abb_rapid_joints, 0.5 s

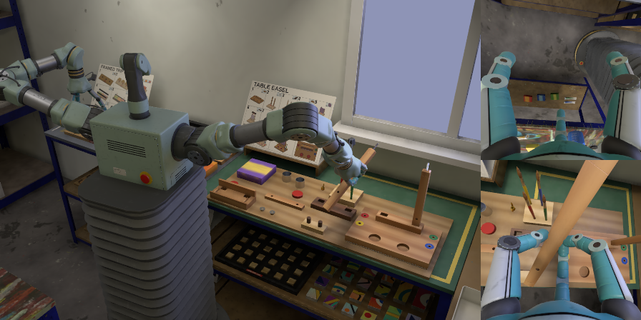R joints 16 120 -60 110 -111 4 -28, 367 -643 219, 67 -15 -73, -43 -88 -22, 16, tips 0 -30 146, 9 6 143, -2 7 145. L joints 37 113 -18 125 -102 118 -75, 242 459 351, 0 0 -100, 48 -88 0, 142, tips 0 82 147, 71 -41 147, -71 -41 147. Torso joints 376. Base. Camera -1095 -900 1131, 78 38 -50, 42 -91 -3
T_ROB_R: MoveAbsJ [16.4,120.1,-59.6,109.5,-111.4,3.6,-28.4], vmax, fine, tool0;
T_ROB_R: g_MoveTo 16.0;
T_ROB_R: Set_thumb [0.0,-30.1,146.4];
T_ROB_R: Set_index [8.9,6.5,143.2];
T_ROB_R: Set_middle [-2.3,6.5,144.8];
T_ROB_L: MoveAbsJ [37.1,113.0,-17.9,125.3,-102.3,118.0,-75.4], vmax, fine, tool0;
T_ROB_L: g_MoveTo 142.1;
T_ROB_L: Set_thumb [0.0,82.0,146.6];
T_ROB_L: Set_index [71.1,-41.0,146.5];
T_ROB_L: Set_middle [-71.1,-41.0,146.6];
Set_torso [376.1];
Set_base [0.0,0.0,0.0];

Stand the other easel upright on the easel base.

T_ROB_R: MoveAbsJ [29.9,106.7,-82.4,79.2,-104.0,-49.7,-27.9], vmax, fine, tool0;
T_ROB_R: g_MoveTo 1.4;
T_ROB_R: Set_thumb [0.0,-12.9,140.1];
T_ROB_R: Set_index [-3.7,-2.2,134.6];
T_ROB_R: Set_middle [12.5,-7.4,131.7];
Set_base [0.0,-0.1,0.0];
